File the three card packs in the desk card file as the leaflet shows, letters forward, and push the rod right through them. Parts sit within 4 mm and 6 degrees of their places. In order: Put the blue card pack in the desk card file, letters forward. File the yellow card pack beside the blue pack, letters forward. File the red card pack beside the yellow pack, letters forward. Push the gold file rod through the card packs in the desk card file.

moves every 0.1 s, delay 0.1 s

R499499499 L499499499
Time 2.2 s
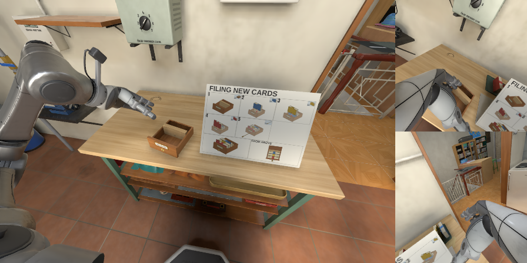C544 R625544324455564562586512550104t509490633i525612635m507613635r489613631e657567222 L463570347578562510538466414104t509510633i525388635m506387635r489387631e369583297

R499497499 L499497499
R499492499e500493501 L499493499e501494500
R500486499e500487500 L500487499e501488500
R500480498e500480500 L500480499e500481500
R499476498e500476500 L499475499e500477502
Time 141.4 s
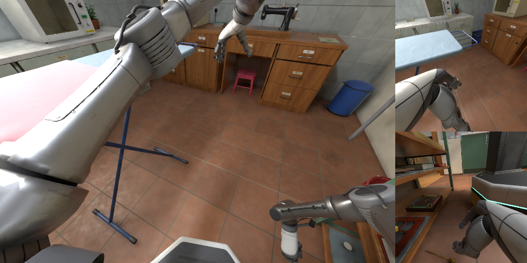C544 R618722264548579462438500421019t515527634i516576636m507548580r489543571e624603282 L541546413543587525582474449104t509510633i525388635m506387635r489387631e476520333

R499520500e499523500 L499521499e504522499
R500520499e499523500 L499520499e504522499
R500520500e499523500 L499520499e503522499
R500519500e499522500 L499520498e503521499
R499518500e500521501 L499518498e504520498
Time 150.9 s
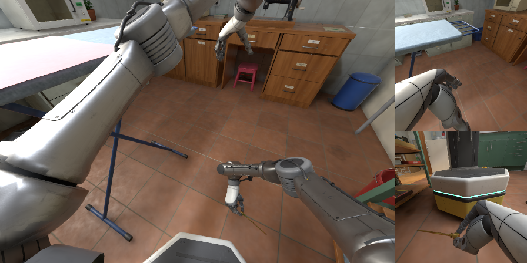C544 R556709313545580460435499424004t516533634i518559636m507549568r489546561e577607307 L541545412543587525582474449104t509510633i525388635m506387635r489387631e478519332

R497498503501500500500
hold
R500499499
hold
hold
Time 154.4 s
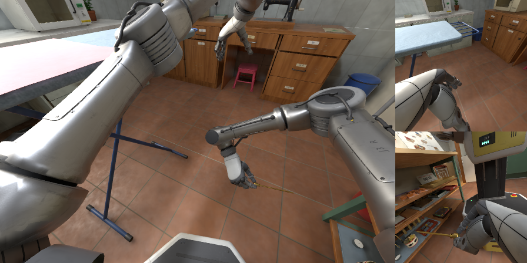C544 R557637315571568481474499403004t516534634i519559636m507549568r489547560e587555322 L541544412543587525582474449104t509510633i525388635m506387635r489387631e478519332

R500481500t502516495e498484500 L499480499e503483499
R500478499t502516495e499482500 L499478498e503481499
R500475499t502516495e499480500 L499476498e505478498
R500474499t502516495e500479500 L499474499e506477497
R500475500t502516495e499479500 L499475499e505478498
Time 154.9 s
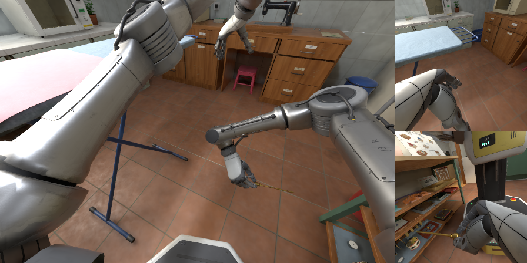C544 R557636315571568481474499403004t516534634i519559636m507549568r489547560e588554322 L541543413543587525582474449104t509510633i525388635m506387635r489387631e478518331

R499476500t502516495e498480500 L499477498e504479499
R499480499e498482501 L499480498e503481500
R499480499e498483500 L499479499e503481499
R500479499e499482500 L499479499e503481500
R500477500e499480500 L499478498e503479499
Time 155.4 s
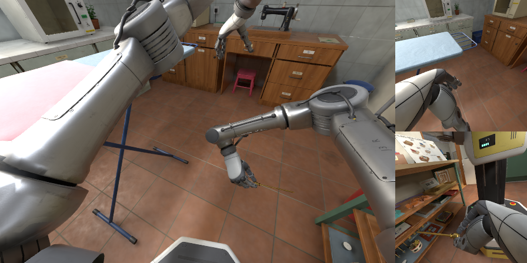C544 R557636315571568481474499403004t516534634i519559636m507549568r489547560e588554322 L541543413543587525582474449104t509510633i525388635m506387635r489387631e478518331

R500479499e498482500 L499479498e503481499
R500480499e498483500 L499479499e503481499
R500478499e498481500 L499478499e503480500
R499476500e498479500 L499477498e503478499
R499477499e498481500 L499477498e504479499
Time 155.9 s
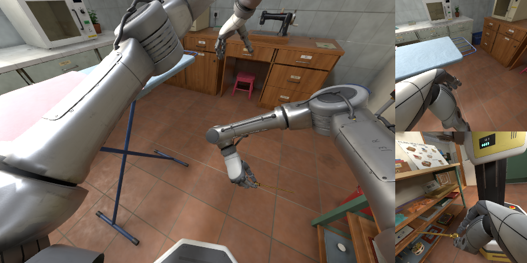C544 R557636315571568481474499403004t516534634i519559636m507549568r489547560e588554322 L541543412543587525582474449104t509510633i525388635m506387635r489387631e478518331

R499477499e499480500 L499476498e504479499
R500477499e499480500 L499478498e503479499
R500478500e498481500 L499478498e503480499
R500479499e498482500 L499478499e504480499
R500477499e498480500 L499477499e504479499
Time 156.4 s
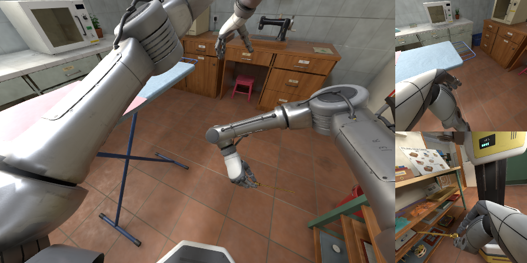C544 R557636315571568481474499403004t516534634i519559636m507549568r489547560e588554322 L541543412543587525582474449104t509510633i525388635m506387635r489387631e478518331

R499475499e499478500 L499476498e504477499
R499476499e498479500 L499476498e503478499
R500476499e498479500 L499476498e504478499
R500477500e498480500 L499478498e503479499
R500476500e499480500 L499477498e504478498
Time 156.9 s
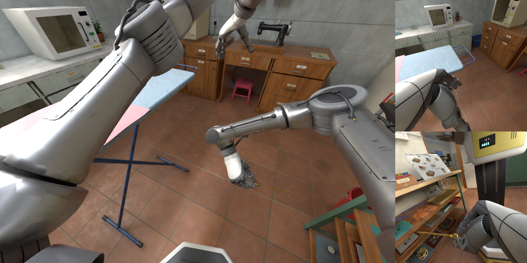C544 R557636315571568481474499403004t516534634i519559636m507549568r489547560e588554322 L541543412543587525582474449104t509510633i525388635m506387635r489387631e478518331

R499478499e499481500 L498477498e504479499
R499478499e498482500 L498478498e503480499
R499480499e498483500 L499480498e503481499
R500478499e498482500 L499479499e504480499
R500477499e498480500 L499477499e504479499
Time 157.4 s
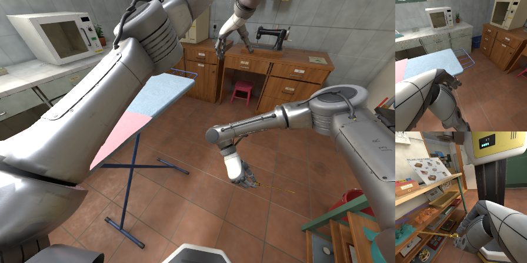C544 R557636315571568481474499403004t516534634i519559636m507549568r489547560e588554321 L541543412543587525582474449104t509510633i525388635m506387635r489387631e478518331

R500476499e498479500 L499476498e504478499
R499476499e498479501 L499476497e504477499
R499475499e498479500 L499476498e504477498
R499476499e498479500 L498476498e504478499
R500478499e498481500 L498477498e504480499
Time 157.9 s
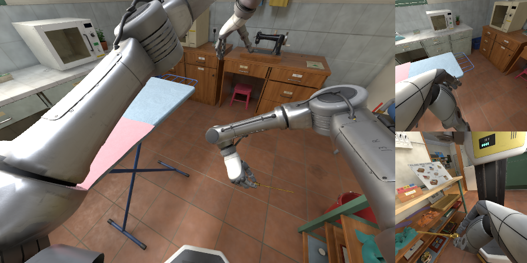C544 R557636315571568481474499403004t516534634i519559636m507549568r489547560e588554321 L541543412543587525582474449104t509510633i525388635m506387635r489387631e478518331

R500478499e498481500 L498478498e504480499
R500478499e499481500 L499478498e505479498
R499479499e498482500 L499479498e504480499
R499479499e498483500 L499480498e504481500
R499480499e497483501 L499481498e502482500
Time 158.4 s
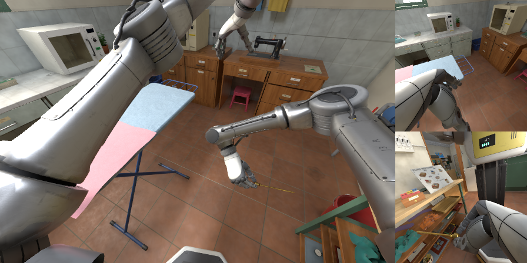C544 R557636315571568481474499403004t516534634i519559636m507549568r489547560e588554321 L541543412543587525582474449104t509510633i525388635m506387635r489387631e478518331

R500483499e497484501 L499483498e502483501
R500487499e497488501 L498486498e502487500
R500490499e498493500 L498490498e503491499
R499493499 L499494498e505495498
hold
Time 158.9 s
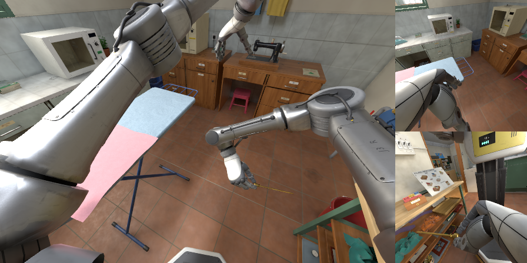C544 R557638315571568481474499403004t516534634i519559636m507549568r489547560e587555321 L541545412543587525582474449104t509510633i525388635m506387635r489387631e477519331

L499498498
hold
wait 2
B499499496
B498496484
R501499499 B495491468
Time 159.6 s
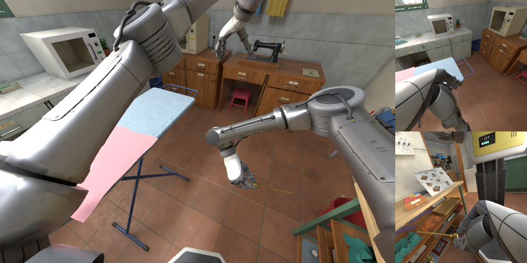C544 R557637315571568481474499403004t516534634i519559636m507549568r489547560e589554320 L541544412543587525582474449104t509510633i525388635m506387635r489387631e479519331

R503499499500500500500 B492487453
B490484441
R502499497 B489481432
B488480428
B488480428
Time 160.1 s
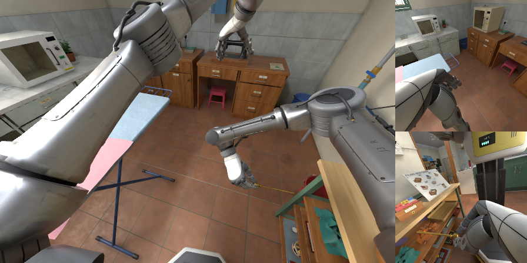C544 R557637315571568480474499403004t516534634i519559636m507549568r489547560e591555318 L541544412543587525582474449104t509510633i525388635m506387635r489387631e481519331

B489482431
B490484438
B492486449
Rt504516495 B494490464
B497495481
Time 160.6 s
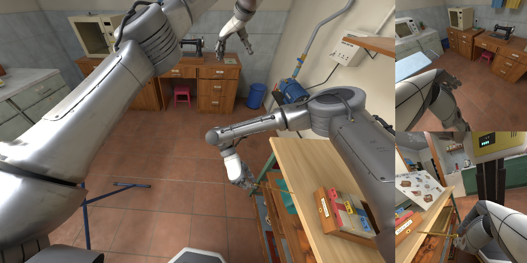C544 R556638315571568480474499403004t516534634i519559636m507549568r489547560e588555321 L541544412542587525582475449104t509510633i525388635m506387635r489387631e478519331

Rt504518494i502483492
Rt504518494
Rt504516495i502485493
Rt505516495i503485494
Rt505516495
